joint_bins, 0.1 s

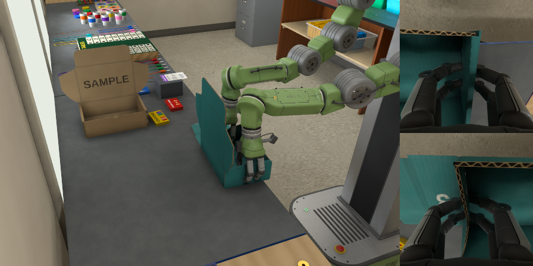R joints -8 15 40 39 32 -105 -49, 619 -126 779, 16 0 -99, 0 100 0, 0, tips 18 -4 145, 18 10 142, -18 7 142, -18 -8 143. L joints -13 30 31 30 28 -112 -42, 620 109 786, 3 15 -99, 3 99 15, 2, tips 19 7 142, 18 -12 139, -18 -12 140, -18 6 142. Torso joints 674. Base. Camera 1080 884 1534, -29 -79 -55, -94 35 0

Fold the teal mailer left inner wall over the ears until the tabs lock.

128 128 128 128 128 128 128 0 128 128 128 128 128 128 128 128 128 128 128 128 125 130 126 126 121 127 132 0 128 128 128 128 128 128 128 128 128 128 128 128 128 128 128 128
